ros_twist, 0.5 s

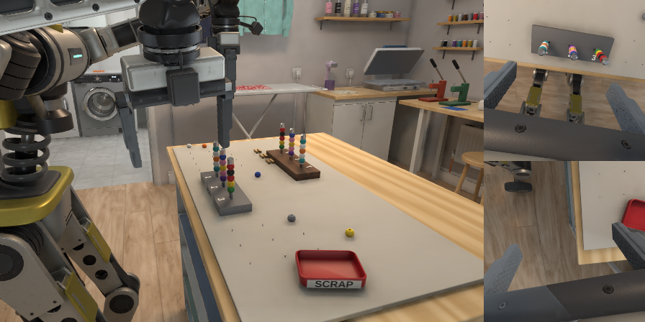R 302 -365 1082, 4 23 -97, 98 20 8, 110. L 439 37 1115, 0 0 -100, 0 -100 0, 110. Base. Camera 285 -800 1213, 21 92 -33, 97 -23 0

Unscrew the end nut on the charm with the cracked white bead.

right_twist: {linear: {x: 0.015, y: 0.063, z: -0.025}, angular: {x: 0.01, y: 0.14, z: -0.38}}
right_gripper: {position: 0.110}
left_twist: {linear: {x: 0.000, y: 0.000, z: 0.000}, angular: {x: 0.00, y: 0.00, z: 0.00}}
left_gripper: {position: 0.110}
cmd_vel: {linear: {x: 0.000, y: 0.000}, angular: {z: 0.000}}
